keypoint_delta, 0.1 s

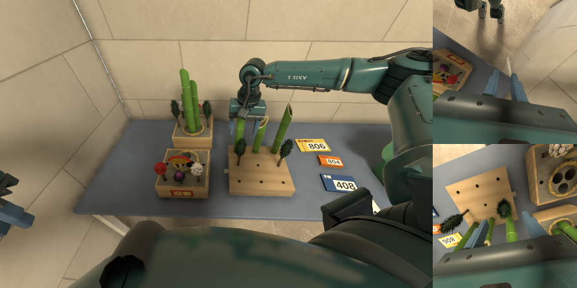R 95 382 433, -1 100 0, -100 -1 9, 72. L -350 292 91, 1 100 0, -93 1 -37, 24. Base. Head -22 46. Camera 637, 0 72 70, 100 0 0

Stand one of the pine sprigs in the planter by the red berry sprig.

R504502502502499501502501499 L500500500 B500500500
